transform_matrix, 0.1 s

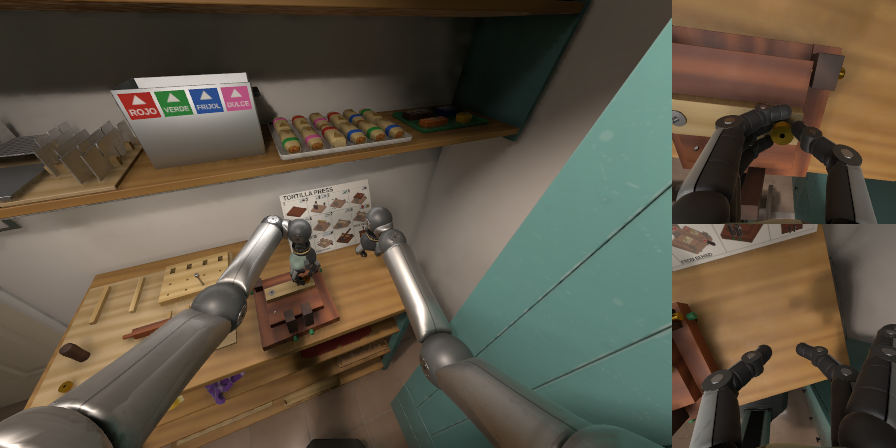R 701 -132 173, 30 -4 -95, 14 -99 8, 27, tips 0 -23 145, 23 101 130, 0 22 147, -23 101 131. L 647 113 109, 2 0 -100, 42 -91 1, 20, tips 0 17 144, 23 -2 140, 0 -21 147, -23 -19 146. Base. Head 0 41. Camera 142 0 810, 75 0 -66, 0 -100 0
right matrix: 0.945 0.137 0.297 0.701 0.156 -0.987 -0.039 -0.132 0.288 0.084 -0.954 0.173; gripper: 0.027; thumb: 0.000 -0.023 0.145; index: 0.023 0.101 0.130; middle: 0.000 0.022 0.147; ring: -0.023 0.101 0.131
left matrix: 0.909 0.417 0.025 0.647 0.417 -0.909 0.004 0.113 0.024 0.007 -1.000 0.109; gripper: 0.020; thumb: 0.000 0.017 0.144; index: 0.023 -0.002 0.140; middle: 0.000 -0.021 0.147; ring: -0.023 -0.019 0.146
base: 0.000 0.000 0.000
head: -0.001 0.717

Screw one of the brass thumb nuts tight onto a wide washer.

right matrix: 0.945 0.137 0.298 0.701 0.156 -0.987 -0.040 -0.132 0.289 0.084 -0.954 0.173; thumb: 0.000 -0.024 0.145; index: 0.023 0.103 0.129; ring: -0.023 0.103 0.128
left matrix: 0.758 0.651 0.023 0.645 0.651 -0.759 0.006 0.114 0.021 0.010 -1.000 0.109; gripper: 0.033; thumb: 0.000 0.025 0.144; index: 0.023 -0.017 0.144; middle: 0.000 -0.027 0.147; ring: -0.023 -0.026 0.146
